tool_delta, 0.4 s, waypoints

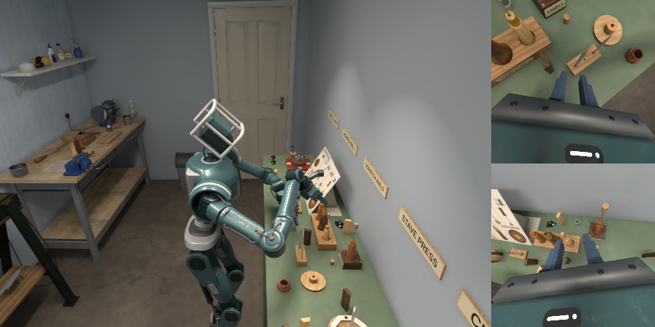R 328 754 1134, 67 71 22, 31 0 -95, 37. L 220 935 1190, 36 83 -43, -76 0 -65, 23. Base. Camera 1076, -1 45 89, 100 2 0

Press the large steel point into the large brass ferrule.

R500546456495504507500 L508509519497500505500
